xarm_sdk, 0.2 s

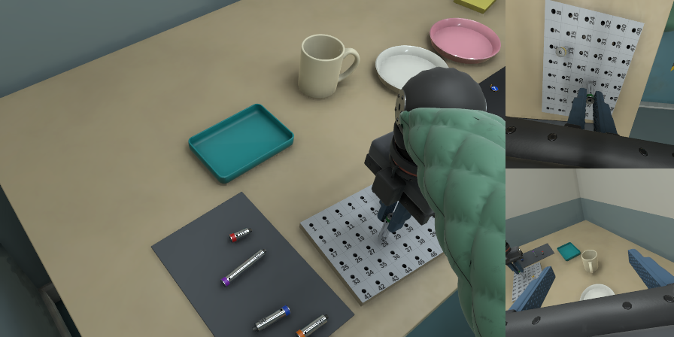R 705 -95 328, 64 71 -29, 76 -64 9, 110. L 597 359 75, 0 0 -100, -96 29 0, 12. Camera 497 758 627, 42 -46 -78, -73 -68 1
right.set_servo_cartesian([705.1, -94.9, 328.2, 162.8, -72.3, 66.3])
right.set_gripper_position(850)
left.set_servo_cartesian([597.0, 359.3, 74.6, -179.9, -0.1, -107.2])
left.set_gripper_position(90)

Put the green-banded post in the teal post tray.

right.set_servo_cartesian([705.1, -94.6, 328.0, 162.7, -72.4, 66.4])
left.set_servo_cartesian([596.7, 359.4, 76.8, -179.9, -0.1, -79.4])
left.set_gripper_position(0)
